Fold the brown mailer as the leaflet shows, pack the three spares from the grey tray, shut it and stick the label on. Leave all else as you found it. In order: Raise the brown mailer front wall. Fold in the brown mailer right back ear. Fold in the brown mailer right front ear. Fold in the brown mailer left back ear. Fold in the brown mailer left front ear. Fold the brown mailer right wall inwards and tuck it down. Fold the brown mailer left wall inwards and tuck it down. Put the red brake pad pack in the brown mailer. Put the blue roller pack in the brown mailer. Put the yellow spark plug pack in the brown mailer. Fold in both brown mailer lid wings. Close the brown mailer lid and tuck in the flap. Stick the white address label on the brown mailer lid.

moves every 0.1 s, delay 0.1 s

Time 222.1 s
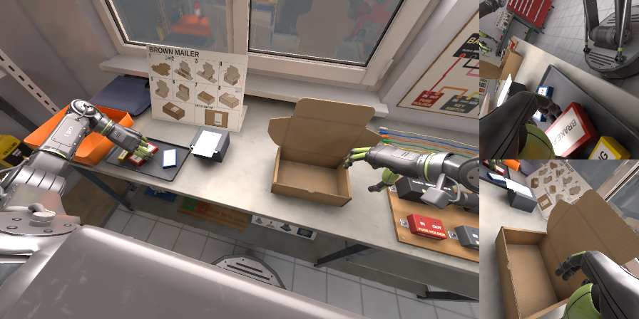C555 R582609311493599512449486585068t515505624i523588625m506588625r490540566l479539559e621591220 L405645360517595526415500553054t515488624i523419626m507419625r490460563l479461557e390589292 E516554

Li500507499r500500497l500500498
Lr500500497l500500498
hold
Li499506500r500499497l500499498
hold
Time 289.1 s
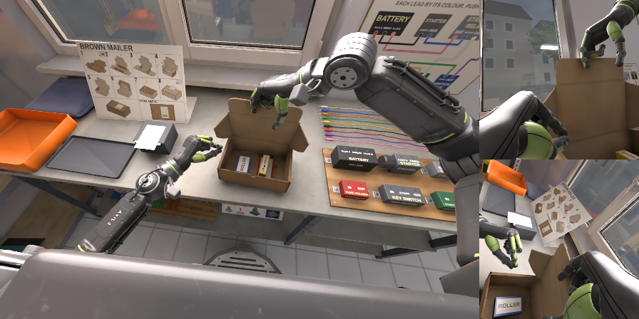C556 R515585339486599507432486572037t515511625i515582625m507543574r490540566l478540559e603567290 L483619338580547538487575435000t515461624i518449626m506456568r490459561l479460555e401618243 E506556

R474510501501518496500
R474511500501518496500
R474512500501518496500
R475507501502518496500
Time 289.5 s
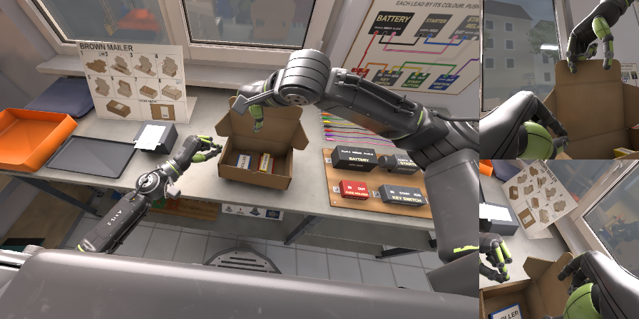C556 R504588340495599512454487588038t515511625i515583625m507544575r490540566l478540559e590566299 L483619338580547538487575435000t515461624i517450625m506456568r490459561l479460555e401618243 E506556

R484502500501512497500
R494499498501505499500
L501498498500500500500
hold
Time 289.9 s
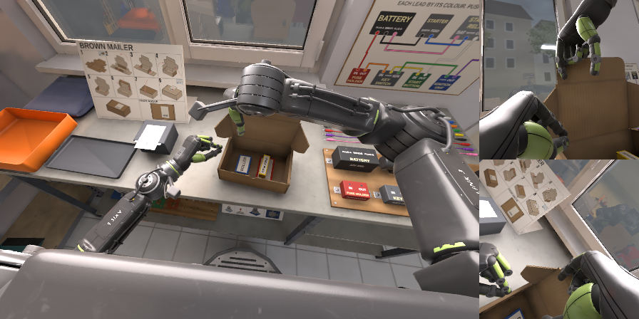C556 R497591340501599514471487595038t515511625i515583625m507544575r490540566l478540559e578566303 L484619338580547538487575435000t515461624i517450625m506456568r490459561l479460555e401618242 E506556

Li501502499
hold
L501499499
R502500499 Lt500497499i500499500m500501501
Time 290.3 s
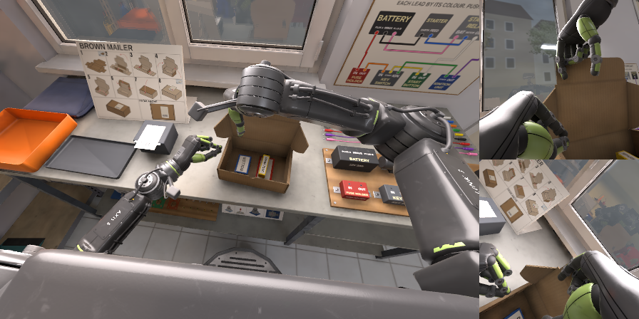C556 R497591340501599514471487595038t515511625i515583625m507544575r490540566l478540559e578566303 L483619338580547538487575435000t515461624i518451625m506456568r490459561l479460555e401618242 E506556

Li500499500m500501502r500500501l500500501
hold
Lr500500501
hold
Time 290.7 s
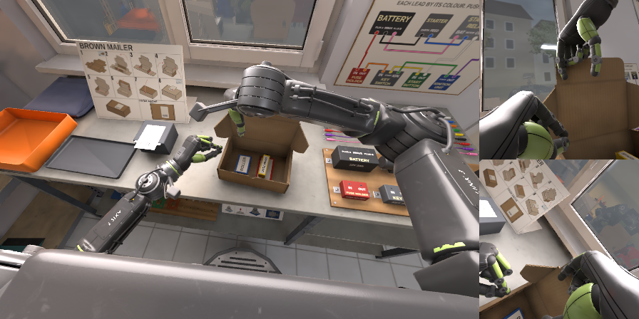C556 R498591340501599514470487595038t515511625i515583625m507544575r490540566l478540559e578566303 L484619338580547538487575435000t515462624i518451625m506457570r490459562l478460556e401618242 E506556

L501499499
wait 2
Lt500497498
hold
Rl501499501 Lt500496498
B498500500
Li500499500m500499499r500500499l501500499 B488500500
B475500500
R500497494500500500500 B468500500
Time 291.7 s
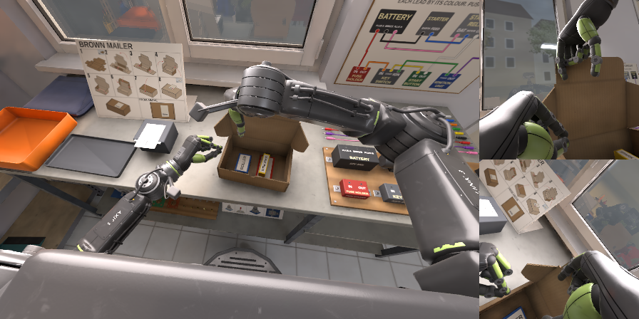C557 R498591339501599514470487595038t515511625i515583625m507544575r490540566l479539560e578566302 L483619337580547538487574434000t514462623i518451625m506456569r490459561l479460555e401617241 E506556

B472500500
B486500500
hold
hold
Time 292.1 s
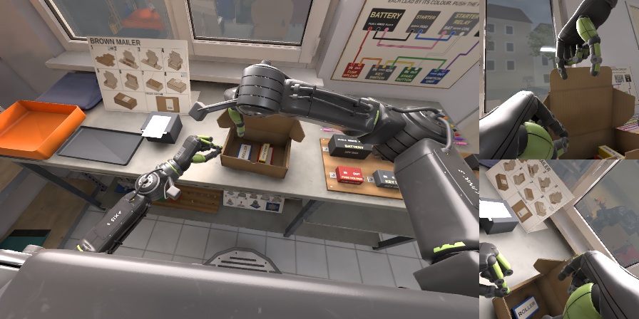C556 R498590341501599515470486594038t515511625i515583625m507544575r490540566l479539560e579566307 L484618339580547538487575435000t514462623i518451625m506456569r490459561l479460555e401618246 E506556

hold
hold
hold
hold
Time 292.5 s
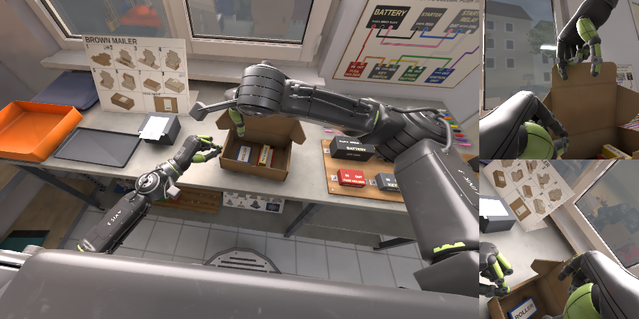C556 R498591340501599514471487595038t515511625i515583625m506544575r490540566l479539560e578566302 L483619337580547538487574435000t514462623i518451625m506456569r490459561l479460555e401618242 E506556

hold
hold
Lt500496499
hold
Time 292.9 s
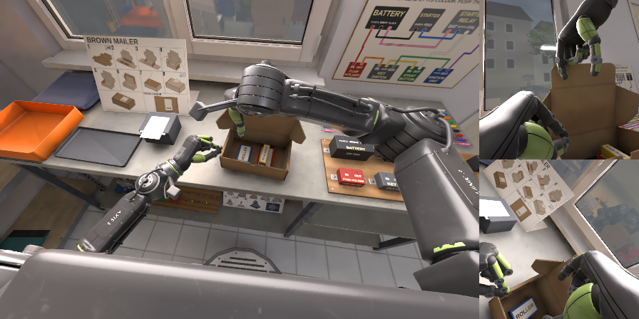C556 R498591340501599514470487595038t515511625i515583625m506544575r490540566l479539560e578566303 L483619338580547538487574435000t514462623i518451625m506456569r490459561l479460555e401618242 E506556

R501499498500499500500
R502501497499497500500
R503504496497494501500e505510496
R505506495496492502500e508518493
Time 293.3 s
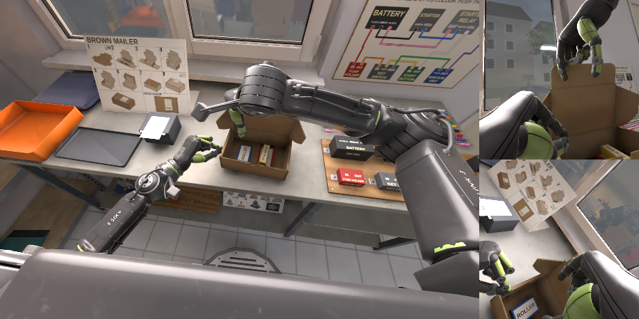C556 R498592340501599513467488594038t515511625i515583625m506544575r490540566l479539560e579566303 L484619338580547538487575435000t514462624i518451625m506456569r490459561l479460555e401618242 E506556

R506508493496489502500e512523490
R508509492496486503500e514524487
R510510492497484504500e516525484
R514510493499483505500e519529479
